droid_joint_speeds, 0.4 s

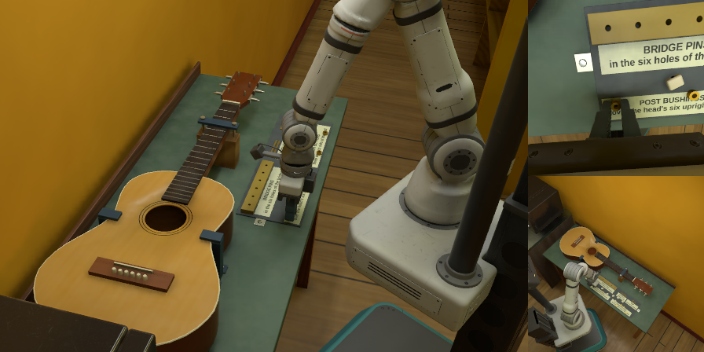R joints -42 20 142 0 18 14, 299 214 14, 0 0 -100, 47 -88 0, 13. Torso joints 429. Base. Camera -342 1083 940, 51 -61 -61, -74 -67 5

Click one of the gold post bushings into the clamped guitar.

[0.00, -0.07, 0.00, 0.00, 0.07, 0.00, 1.00, 0.000, 0.000, 0.000, 0.000]
